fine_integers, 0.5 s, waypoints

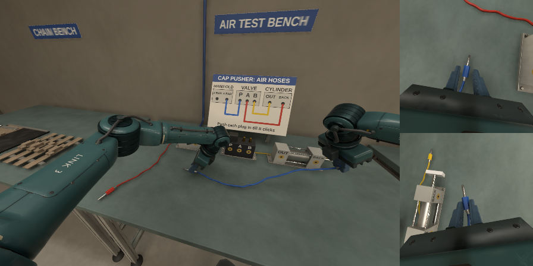R 509 -399 145, 14 -49 -86, -96 -27 0, 14. L 531 113 35, 6 50 -86, 99 -12 0, 28. Base. Camera 118 14 471, 84 14 -52, 16 -99 0
50927,-39870,14511,22012,-16608,6036,1443,53089,11267,3462,-20420,-18170,-5541,2835,0,0,0

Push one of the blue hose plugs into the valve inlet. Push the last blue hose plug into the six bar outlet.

50924,-39859,14536,22014,-16610,6032,19,53135,11168,1442,-20427,-18294,-5495,2835,-18,-11,-2
